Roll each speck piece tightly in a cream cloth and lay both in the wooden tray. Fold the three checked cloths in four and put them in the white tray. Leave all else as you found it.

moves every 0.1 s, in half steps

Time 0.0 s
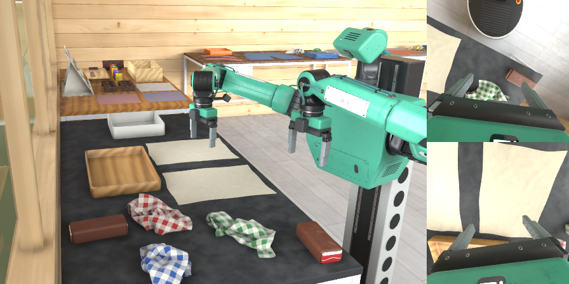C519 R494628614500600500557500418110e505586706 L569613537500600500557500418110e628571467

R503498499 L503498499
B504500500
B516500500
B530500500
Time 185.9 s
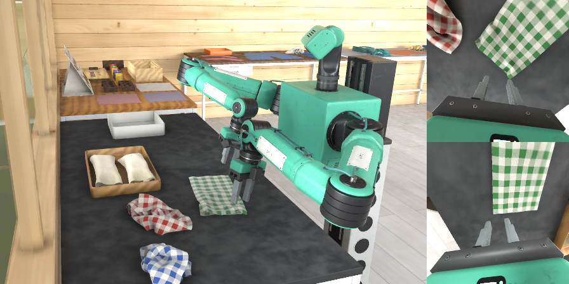C519 R517649617477597505409480463030e480579691 L523650541483598494571516568040e577607464

R502492497504468497500 L476492498507472492500
R501492494503464499500 L472492501505470491500
R501492494503464499500 L473492503505470491500
R502494492505464498503 L474492506505470491500
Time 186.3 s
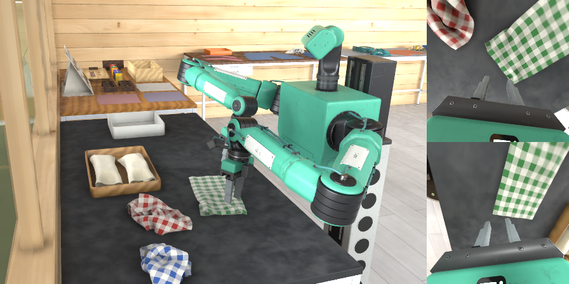C519 R517647616477597502422482440036e480580692 L517649541491599495556509582040e573607466

R504494489505464498500 L474494510505470491500
R504494484504462500500 L473494512505470491500
R503494483503462499500 L473494515503470490500
R504496481503464499500 L472496517503470490500
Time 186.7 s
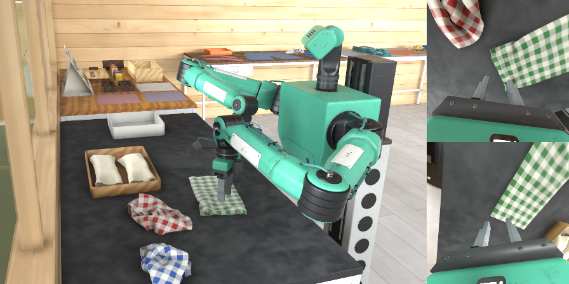C519 R517647613478597499441485421036e480580690 L511648543499600497537503593040e566607469

R502496480504464500500 L474496522503472490500
R504496477506464501503e497498480 L475496525503472490500
R503498474506464501500e498494478 L475496528501472489500
R504498472506464501500 L476498530501474489500
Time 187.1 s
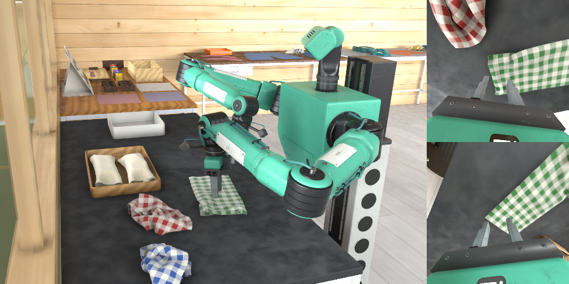C519 R518646607478597497463489408039e479579686 L506648548507600499517499598040e558607475

R503498470506464501500 L476496535500474491500e456494533
R506498469506464501500 L477498537500474491500e458490534
R505498466506464501500 L480498539499476490500e460480530
R505498462506464501500 L480498544501476489500
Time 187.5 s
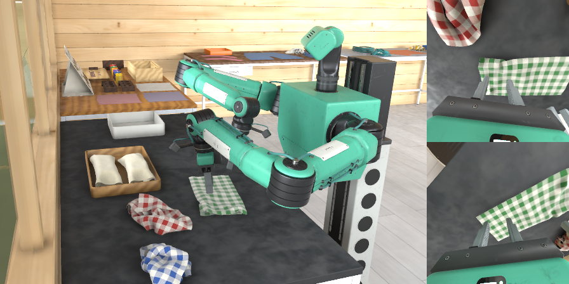C519 R518646600478597496489494401039e479579679 L501648556514599501499499600040e549605481

R508514449507464499500 L478512556500478491500e454484545
R506524435506466501500 L474522568500480491500
R509532427506470501500 L474532572499482493500
R508536431505476503500 L477536570499486493500
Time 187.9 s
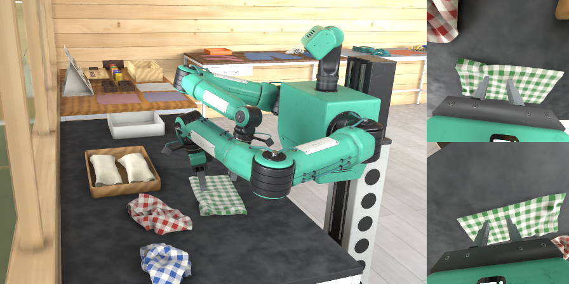C519 R519652587479598497512499401039e478582665 L495653570520598503485500599040e539604491

R509526448503482502500 L484526553500490496500
R507516467502488501500 L492516535499494497500
R503506486 L497506517
hold
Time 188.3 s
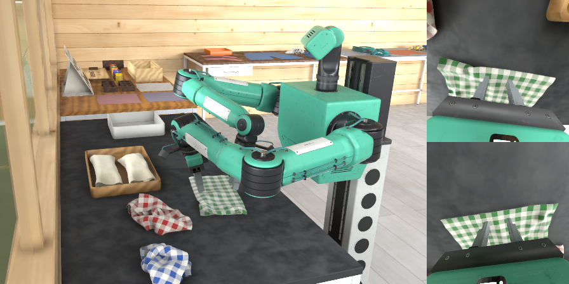C519 R520655581478597496519501402039e479584656 L493656576522597504481501598040e534607498

hold
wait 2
R502502501 L502500501
R502506501 L502506501
R502512501 L502512501
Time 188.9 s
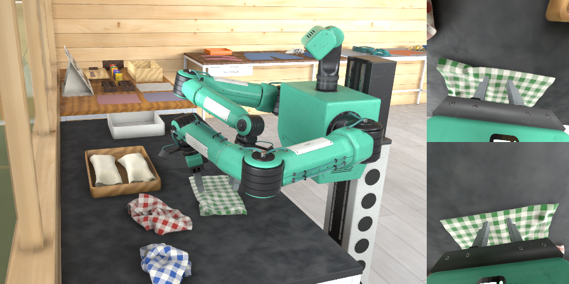C519 R520656581478597496519500402039e479585656 L493657576522597504481500598040e534607498

R503518502 L503518499
R503522502 L504522500
R502522501 L503522502
R502516501 L503516502
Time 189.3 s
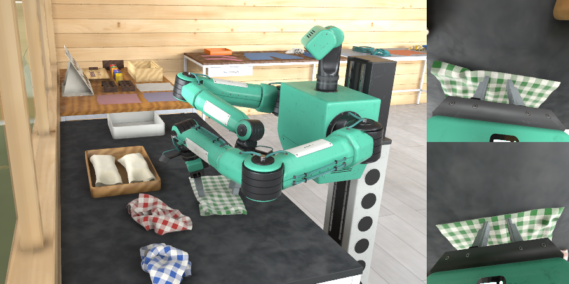C519 R520660581478597496519500402039e479588656 L494661576522597504481500598040e535610498

R502508501 L502508501
R502504501 L502502501500500500497
L502502501500500500509
hold
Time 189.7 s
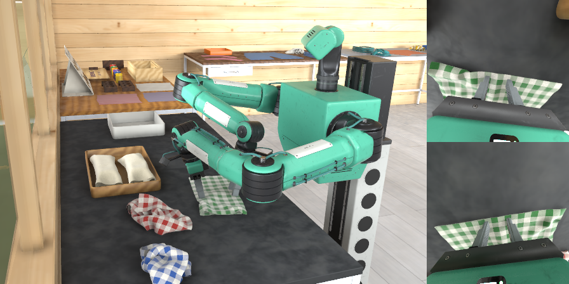C519 R520661581478597496519500402039e479588655 L494662576522597504482500598039e535611498

hold
hold
hold
R502504501500500500493 L502502501500500500492
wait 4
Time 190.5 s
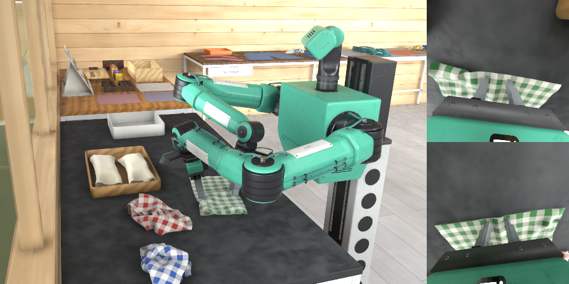C519 R520661581478597496519500402032e479588655 L494662576522597504482500598032e535611498

hold
L502502501500500500503
hold
R502504501500500500494 L502502501500500500491
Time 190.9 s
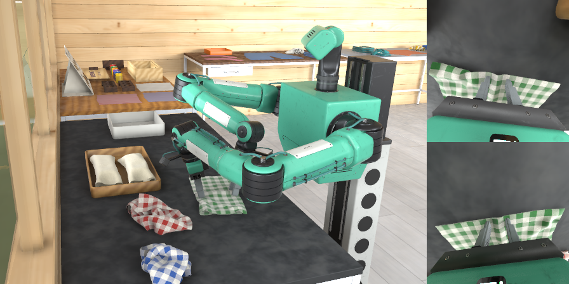C519 R520661581478597496519500402032e479588655 L494662576522597504482500598032e535611498

L503502499500500500490
L503502499500500500503
hold
hold
hold
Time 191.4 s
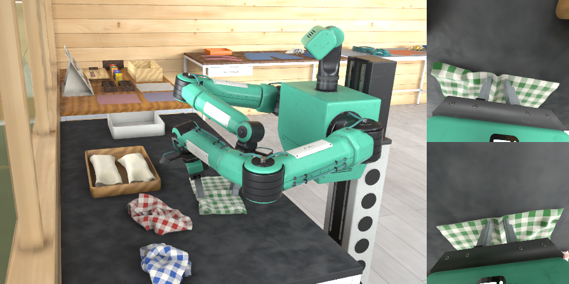C519 R520661581478597496519500402027e479588655 L494662576522597504482500598028e535611498

R501504503500500500494 L500502500500500500492
Le500498500
L502502501
R500504500
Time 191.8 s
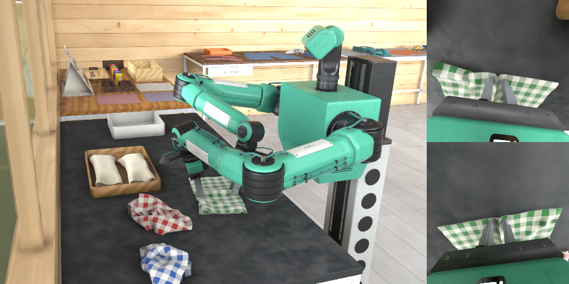C519 R520661581478597496519500402021e479588655 L494662576522597504482500598021e535610498

hold
R500504500500500500494 L502502501500500500495
hold
hold
hold
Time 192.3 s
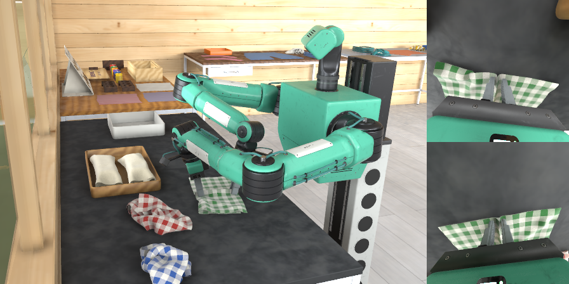C519 R520661581478597496519500402016e479588655 L494662576522597504482500598016e535610498

R501504503500500500494 L502502501500500500494
hold
hold
hold
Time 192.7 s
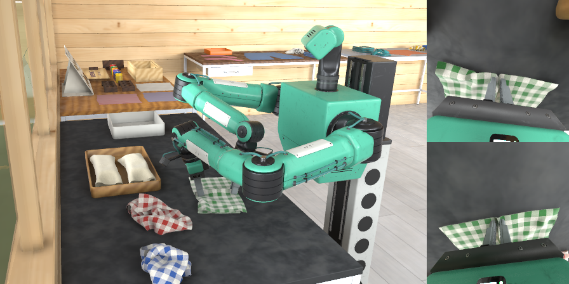C519 R520661581478597496519500402009e479588656 L494662576522597504482500598010e535610498

R500504500500500500497 L502502501500500500497
hold
R501504503500500500504 L502502501500500500503
hold
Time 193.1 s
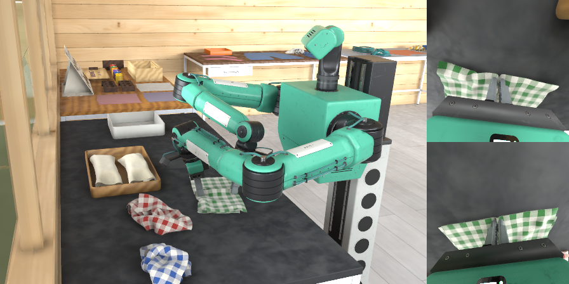C519 R520661581478597496519500402005e479588656 L494662576522597504482500598006e535610498

R501504503500500500495 L502502501500500500495
hold
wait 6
R499500502
R497496501501500503500
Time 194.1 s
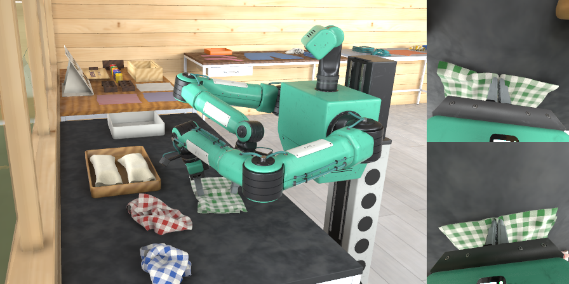C519 R520661581478597496519500402002e479588656 L494662576522597504482500598003e535610498

R496494500499500506500
R491490500499500511500
R481492496496500516500
R475494495496500520513
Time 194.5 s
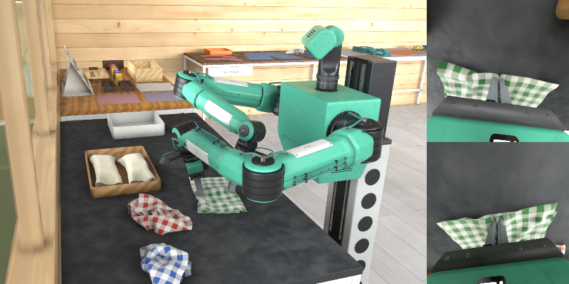C519 R517659580469595494519500402005e479586655 L494662576522597504482500598003e535610498

R481498496497500514500
R493498501500500509525
hold
R503496502499500502505
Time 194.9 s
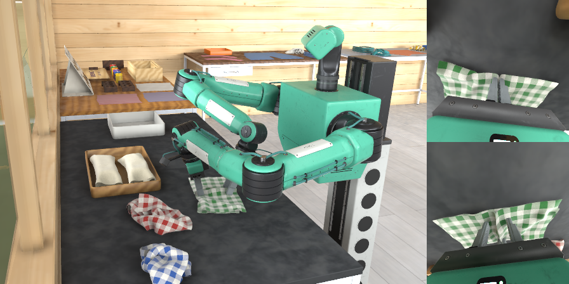C519 R515659580464593494519500402042e480584653 L494662576522597504482500598003e535610498

R506496501499500502500
R512496502
R522496505
R528496507
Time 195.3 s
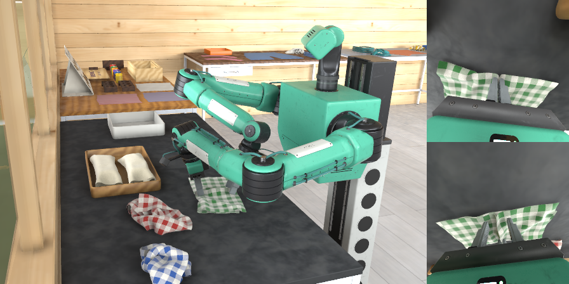C519 R518659580463593493519500402042e480584652 L494662576522597504482500598003e535610498

R525496505
R517498503
R508498502
R503500502
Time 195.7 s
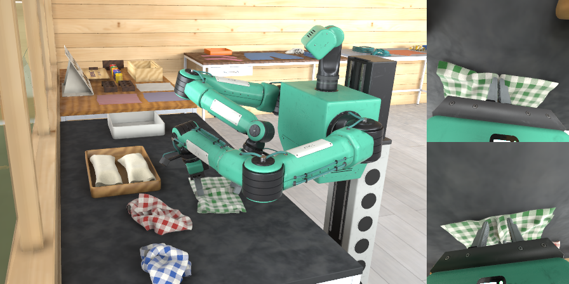C519 R521658581463593493519500402042e481583650 L494662576522597504482500598003e535610498

hold
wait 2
R503498504496500500495
R504500505492498498488
R503504506488498498500
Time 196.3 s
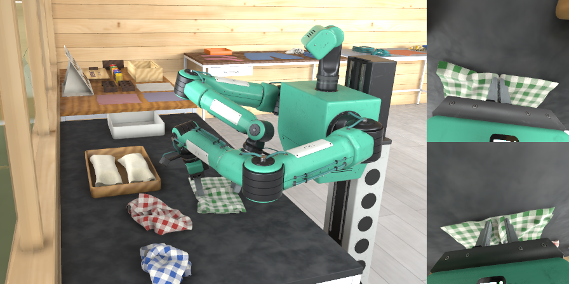C519 R521659581464593490520497402030e480584652 L494662576522597504482500598003e535610498

R503510506488498498500e492510527
R503510504
R503508502
hold
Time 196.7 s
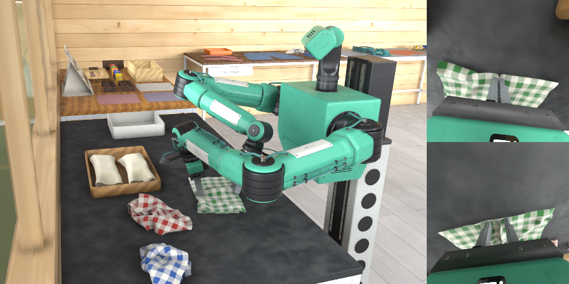C519 R522660582465592485520492402030e479585654 L494662576522597504482500598003e535610497

hold
hold
R502500501499500502500
R502498501497500505500
R504494500495500513500
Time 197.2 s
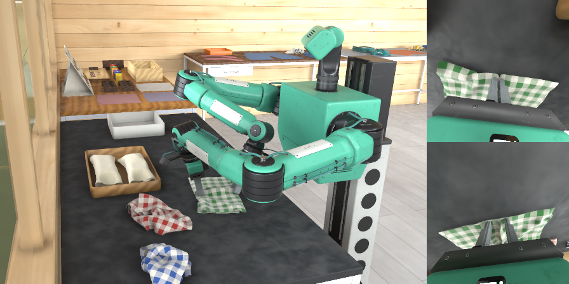C519 R522660582462591484520492402030e480585654 L494662576522597504482500598003e535610498

R506492501496500519500
R506496501496502519500
R506502501497502514500
R503504502
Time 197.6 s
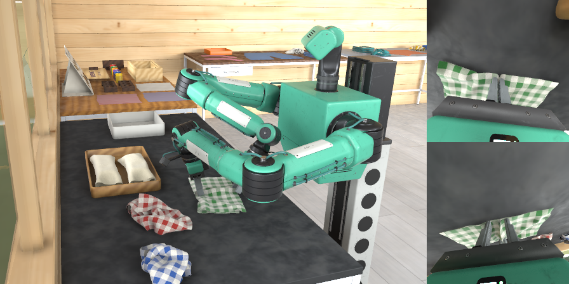C519 R523660582452586482521492402030e482583647 L494662576522597504482500598003e535610498

R502506501
hold
hold
hold
R501502498500500500495
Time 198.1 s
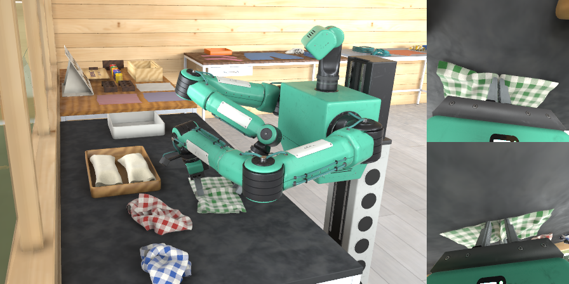C519 R523660582451586483521492402030e482583646 L494662576522597504482500598003e535610498

R502504497500500500490
R503502495
R503502495498500499493
R503502495
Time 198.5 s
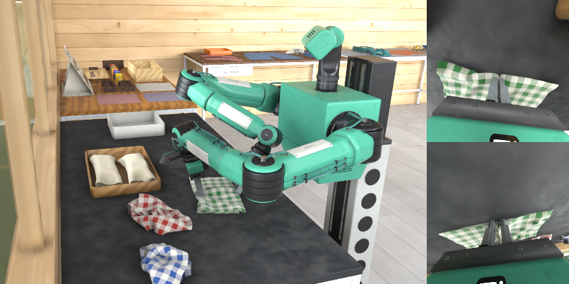C519 R523660581451585483520492402013e482583645 L494662576522597504482500598003e535610498

R503500495
hold
R502500497
hold
R501500498500500500503
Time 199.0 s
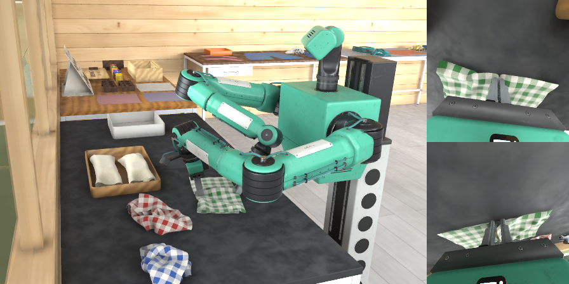C519 R523660581451586483520492402013e482583645 L494662576522597504482500598003e535610498

hold
R501500498500498500506
R500498500
R502496501500500500512 L502500501
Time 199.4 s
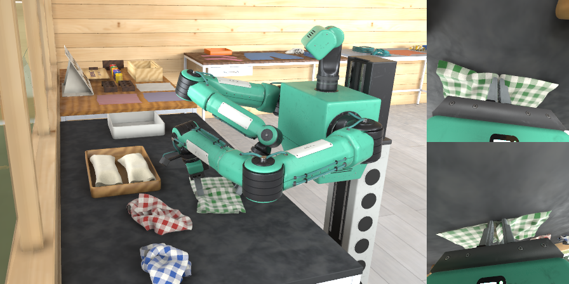C519 R523660580451586483521492403019e482583645 L494662576522597504482500598003e535610498

R502490501 L500496500
R502486501497500501510 L498494499
R502484501 L497492498
R501484503500500500503 L496494500
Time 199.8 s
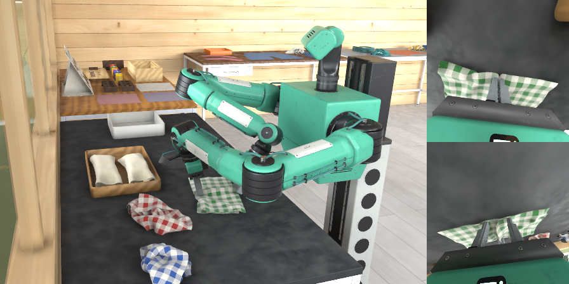C519 R523658580451585482521491403041e482582646 L493662576522597504482500598003e535610498

R497484501503500499500 L494496499
R493484501502500497503 L489498499
R488486500504500493500 L485498498
R484488500506502490500 L482498499
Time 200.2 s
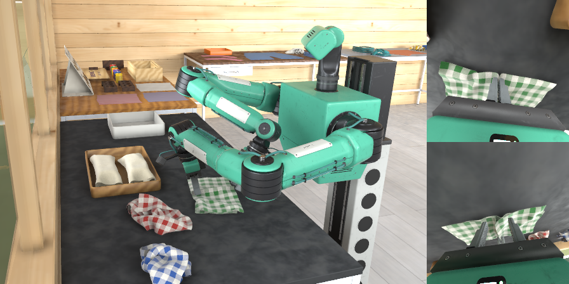C519 R522655580453587484521493402047e482580648 L491661575522597504482500598003e534610498

R480490498509502489500 L480498498
R476490498510502487503 L477498496
R475494500510500487500 L477498496
R477494501510500487500 L479498497
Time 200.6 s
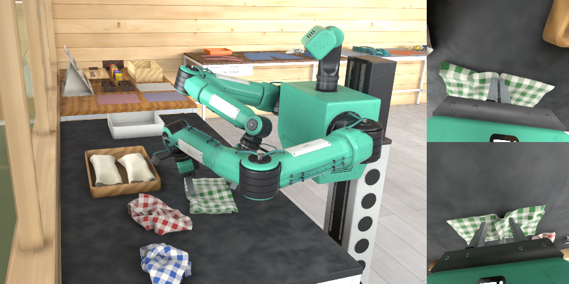C519 R517654580462592490519497402050e480580654 L486661574522597504482500598003e533610500

R484496500508500490500 L485500498
R489496499504502493500 L491500500e497496505
Le498496503
L500498500
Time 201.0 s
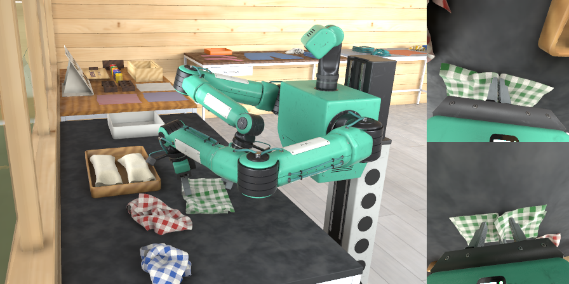C519 R514653580467594494518500402050e480581656 L483661574522597504482500598003e532609501

hold
hold
hold
R498500499501500498500
R494502499501502494495
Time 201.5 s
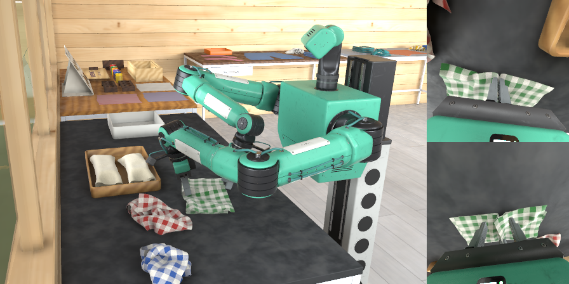C519 R514653579467594494518500402050e480581656 L483661574522597504482500598003e532609501

R488508498501504489500
R486512497502504488500
R488516498502504488500
R492520498502504492497 L502498501
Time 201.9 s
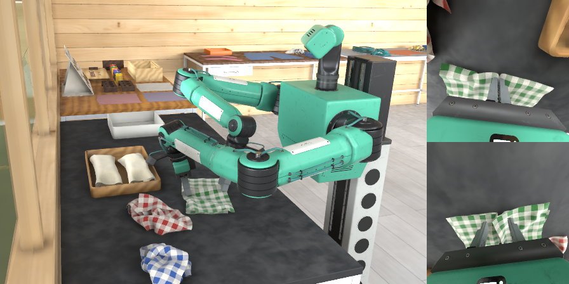C519 R511656579475597496516500401045e478584659 L483661574522597504482500598003e532609501

R498524499
R503522499500500500500
R503516499
R502510501
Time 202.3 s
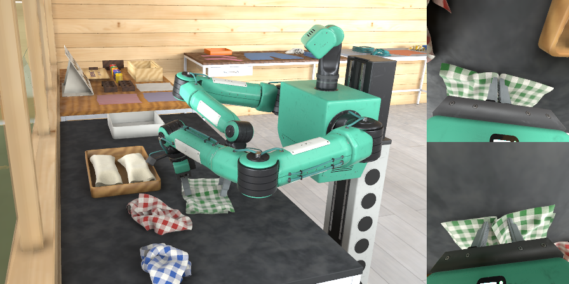C519 R510660578476597497515500401042e478588658 L483661574522597504482500598003e532609501

R502506501
R502502501500500500508
hold
hold
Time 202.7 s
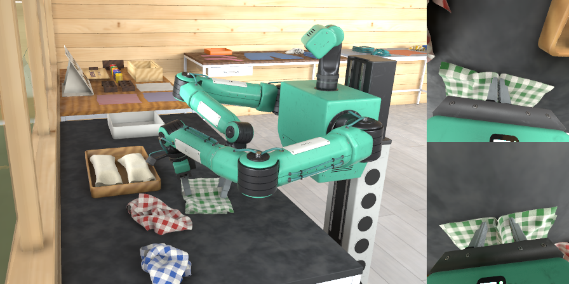C519 R510661578476597496515500401050e478588658 L483661574522597504482500598003e532609501

hold
R502502501500500500508
hold
R502502501500500500507
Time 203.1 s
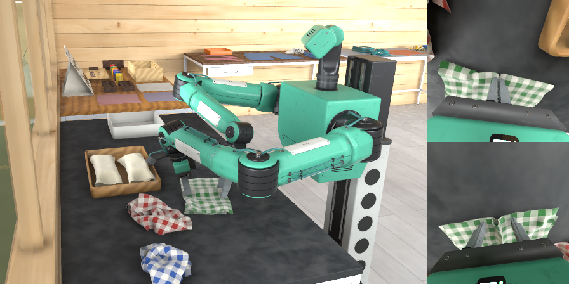C519 R510661578476597496515500401058e478588658 L483661574522597504482500598003e532609501

hold
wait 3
R502498501
R502494501500500500490
R501494503
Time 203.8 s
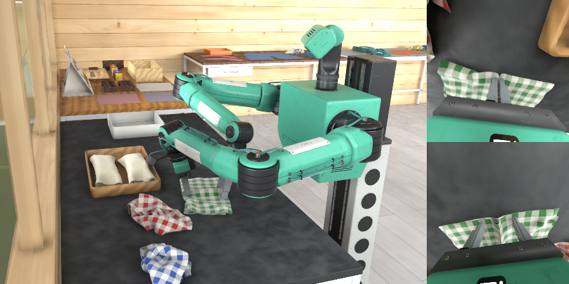C519 R510660578476597497515500401063e478588658 L483661574522597504482500598003e532609501

hold
hold
R503498499500500500490
hold
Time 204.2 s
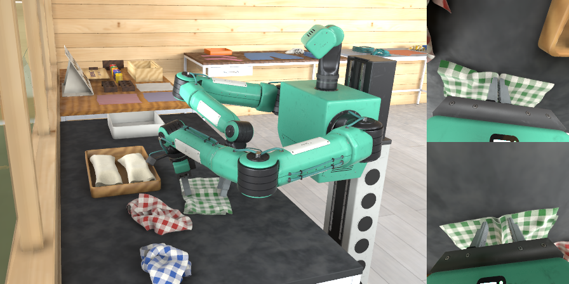C519 R510660578476597496515500401045e478587659 L483661574522597504482500598003e532609501

R502500501500500500490
R502500501
R503500499500500500491
hold
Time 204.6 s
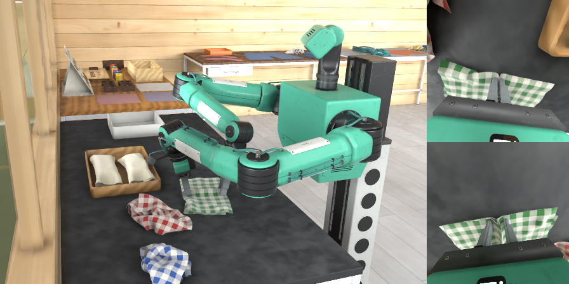C519 R510660578476597497515500401026e478588658 L483661574522597504482500598003e532609501

R501500498
R500500500500500500490
R502500501500500500490
R502500501
hold
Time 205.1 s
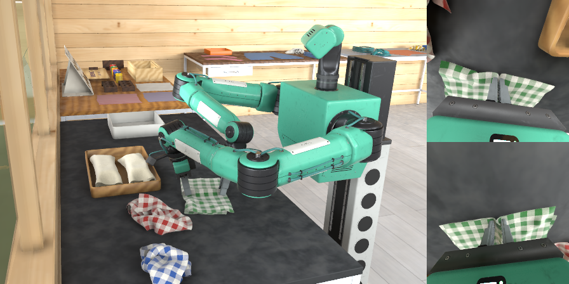C519 R510660578477597497515500401016e478588658 L483661574522597504482500598003e532609501

R502500501500500500493
hold
R502500501
hold
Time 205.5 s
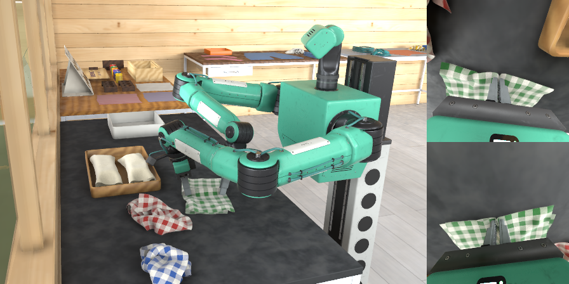C519 R510660578477597497515500401008e478588658 L483661574522597504482500598003e532609501

R502500501500500500495
hold
hold
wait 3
R502492501 L502490501
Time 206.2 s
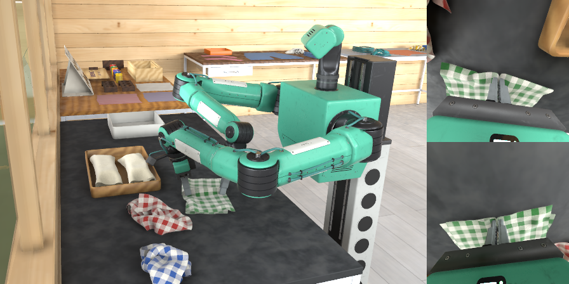C519 R510660578477597497515500401004e478588658 L483661574522597504482500598003e532609501

R502480501 L502478501
R502460501 L503456502
R503442502499500502500 L506440501
R505428503 L506426501
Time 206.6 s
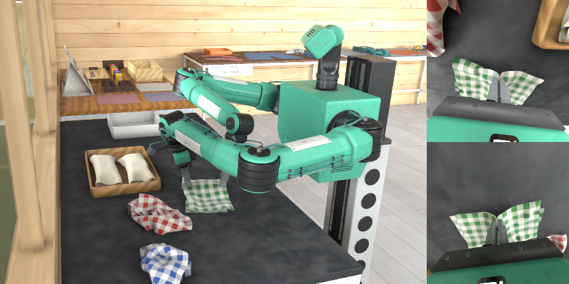C519 R511652578476597496515500401004e479584659 L484652574522598504482500598003e532605501

R505422503e505478507 L505422503e496458507
R503420506e512456516 L505420507e495444509
R501422510 L503418511e497430514
R502420513 L504418514e497434517
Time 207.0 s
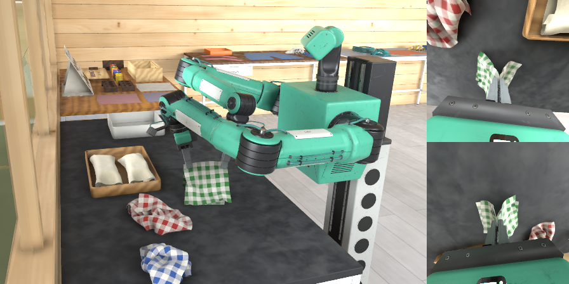C519 R511635579476597496515500401004e481575662 L484635575522597504481500598003e532594502

R501420514 L503418515e501428519
R499422518 L501422519e501430523
R500422521 L500420521e498438529
R500428521 L502426522e502436529
